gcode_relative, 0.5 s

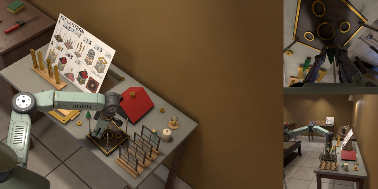R 726 -104 53, -4 25 -97, -99 -10 2, 24. Base. Camera -199 -516 1504, 64 15 -75, 32 -94 8

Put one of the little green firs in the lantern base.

G91 G1 X0.3 Y-0.5 Z-6.5 A-0.3 B-0.2 C-0.2 S22.2
